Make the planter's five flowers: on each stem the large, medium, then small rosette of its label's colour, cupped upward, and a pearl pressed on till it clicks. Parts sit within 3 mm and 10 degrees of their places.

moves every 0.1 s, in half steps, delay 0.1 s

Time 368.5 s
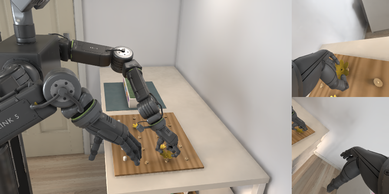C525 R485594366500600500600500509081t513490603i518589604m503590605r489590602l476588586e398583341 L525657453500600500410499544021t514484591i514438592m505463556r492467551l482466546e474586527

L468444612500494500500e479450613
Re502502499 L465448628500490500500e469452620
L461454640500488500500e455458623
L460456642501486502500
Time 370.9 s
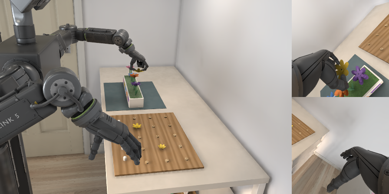C525 R485594366500600500600500509081t513490603i518589604m503590605r489590602l476588586e399583341 L492618582500600500400500494021t514484591i514438592m505463556r492466550l482466545e396577599

Re501500502 L458486645502486499500e463518496
L461488640502488499500e473516496
L463492633502490499500e484514497
L468498617
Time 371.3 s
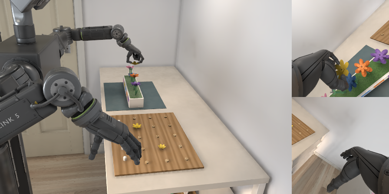C525 R485594366500600500600500509081t513490603i518589604m503590605r489590602l476588586e399583341 L486616605500600500401500486021t514484591i514438592m505463556r492466550l482466545e389580598

L472504598
L480508572
L486508547
L491506524
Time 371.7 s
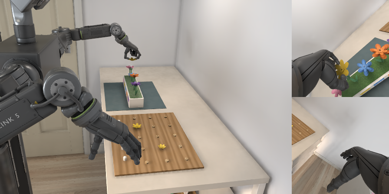C525 R485594366500600500600500509081t513490603i518589604m503590605r489590602l476588586e399584341 L482616622500600500401500483021t514484591i514438592m505463556r492466550l482466545e388581598

L495502510
L497500503500498500500
hold
hold
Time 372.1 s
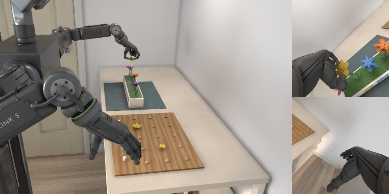C525 R485594366500600500600500509081t513490603i518589604m503590605r489590602l476588586e399584341 L481617626500600500401500483021t514484591i514438592m505463556r492466550l482466545e388580598

hold
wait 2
L499498496
hold
hold
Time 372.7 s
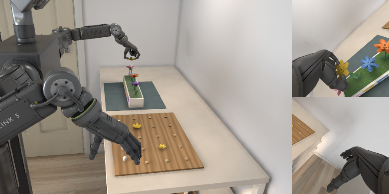C525 R485594366500600500600500509081t513490603i518589604m503590605r489590602l476588586e399584341 L481617625500600500402500483021t514484591i514438592m505463556r492466550l482466545e388580598

hold
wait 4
L497510499
L495522497500498500500
L495532497
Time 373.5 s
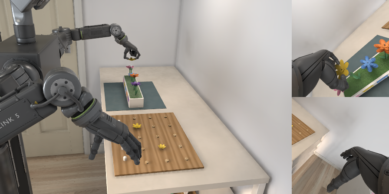C525 R485594366500600500600500509081t513490603i518589604m503590605r489590602l476588586e399584341 L481618625500600500402500483021t514484591i514438592m505463556r492466550l482466545e388580598

L495536497
L497532499
L497524499
L498516501
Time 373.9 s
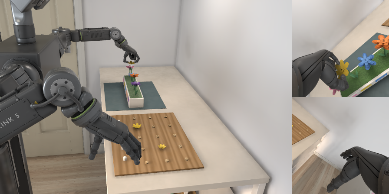C525 R485594366500600500600500509081t513490603i518589604m503590605r489590602l476588586e399584341 L481623625500600500402500482021t514484591i514438592m505463556r492466550l482466545e388581598

L497510499
L497508499
L499506498
L497506499
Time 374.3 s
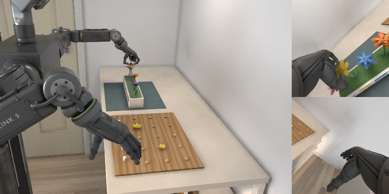C525 R485594366500600500600500509081t513490603i518589604m503590605r489590602l476588586e399584341 L480625625500600500402500482021t514484591i514438592m505463556r492466550l482466545e388581598

L498506501
hold
hold
hold
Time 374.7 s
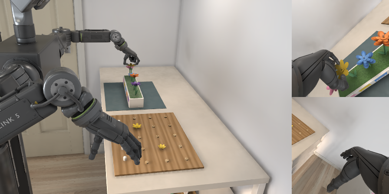C525 R485594366500600500600500509081t513490603i518589604m503590605r489590602l476588586e399584341 L481626625500600500402500482021t514484591i514438592m505463556r492466550l482466545e388581598

L497498499
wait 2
L497506499
L497512499
L497518499
L497520499
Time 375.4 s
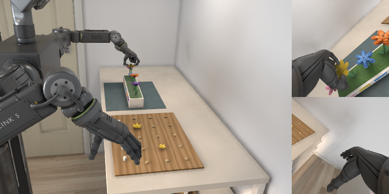C525 R485594366500600500600500509081t513490603i518589604m503590605r489590602l476588586e399584341 L481627625500600500402500482021t514484590i514438592m505463556r492466550l482466545e388581598

hold
L497508499
hold
hold
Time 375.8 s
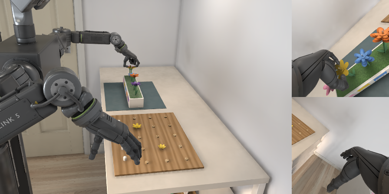C525 R485594366500600500600500509081t513490603i518589604m503590605r489590602l476588586e399584341 L481630625500600500402500482021t514484590i514438592m505463556r492466550l482466545e388581598

hold
Li500504499
Lt500501500i500500499m500500502r500500502l500500501
Lt498504500i499495499m500500505r500500504
Lt499506500i499494499m500500505r500500503l501502503
